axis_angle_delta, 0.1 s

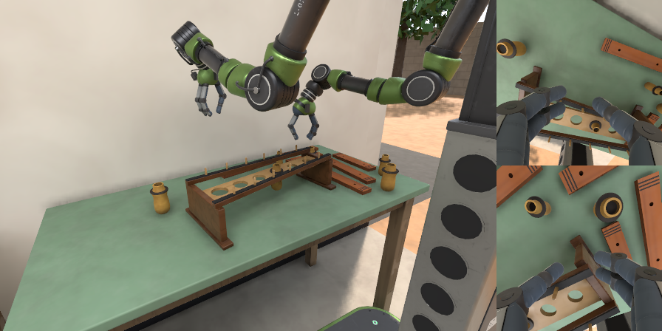R 530 -30 173, 0 1 -100, -33 -94 0, 38, tips 0 -28 146, 12 27 146, -12 27 147. L 579 327 312, 0 0 -100, 37 -93 0, 32, tips 0 25 146, 12 -24 147, -12 -24 147. Base. Camera -305 623 475, 84 -40 -38, -45 -89 -4

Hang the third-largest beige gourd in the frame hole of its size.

right position: 3.7 -6.5 -2.3; rotation: -0.05 -0.02 -1.00 9.0; gripper: 3.8; thumb: 0.0 0.0 0.0; index: 0.0 0.0 0.0; middle: 0.0 0.1 0.0
left position: 0.0 0.0 0.0; gripper: 3.2; thumb: 0.0 0.1 -0.1; index: 0.0 0.0 -0.1; middle: 0.0 0.0 -0.1
base: 0.0 0.0 0.0
